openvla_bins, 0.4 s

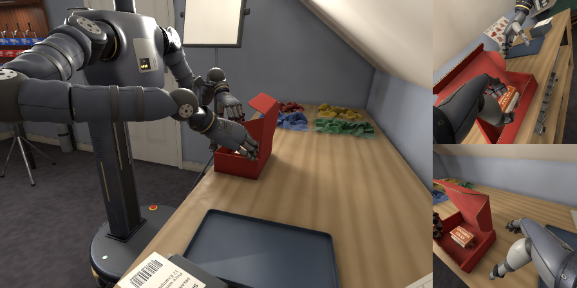R 46 10 693, 9 53 84, 99 5 -13, 96, tips 15 -13 123, 21 106 124, 4 106 125, -13 107 122, -28 105 102. L 41 -65 915, 3 99 16, -48 -13 87, 48, tips 15 -15 124, 21 -79 126, 4 -78 125, -13 -79 122, -27 -81 109. Base. Camera 1177, 0 -92 -39

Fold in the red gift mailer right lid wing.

112 121 146 87 97 115 255 128 128 128 128 128 128 128 128 128 128 128 128 128 128 128 154 96 180 125 96 140 126 128 128 128 128 128 128 128 128 128 128 128 128 128 128 128 128 128 128
